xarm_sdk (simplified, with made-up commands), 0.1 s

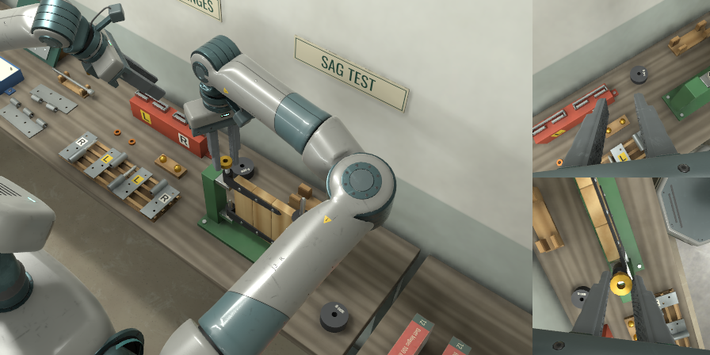R 538 31 242, 0 0 -100, -88 48 0, 27. L 557 237 314, 52 -24 -82, -42 -91 0, 34. Base. Camera -53 -544 1196, 49 39 -78, 61 -79 -1
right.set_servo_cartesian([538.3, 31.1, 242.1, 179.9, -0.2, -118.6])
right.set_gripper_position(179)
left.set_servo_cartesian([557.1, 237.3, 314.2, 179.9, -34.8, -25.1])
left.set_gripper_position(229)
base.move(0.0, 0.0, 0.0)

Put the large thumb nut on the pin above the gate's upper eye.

right.set_servo_cartesian([539.1, 29.3, 237.1, 179.9, -0.2, -118.6])
right.set_gripper_position(0)
left.set_servo_cartesian([556.9, 237.1, 314.1, 179.9, -34.8, -25.1])
base.move(0.2, 0.0, 0.0)
